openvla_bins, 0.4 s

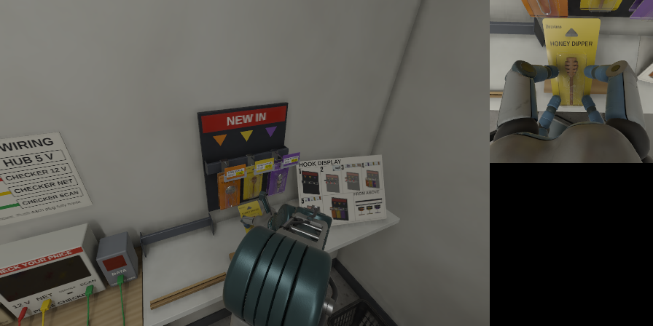R 48 235 732, -26 37 89, 87 49 5, 67, tips 0 -43 156, 43 0 157, 0 43 157, -43 0 157. Base. Camera 728, 0 -87 -50

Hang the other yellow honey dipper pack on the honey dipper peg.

143 90 130 195 115 154 83 128 128 128 128 128 128 128 128 128 128 128 128 128 128 128
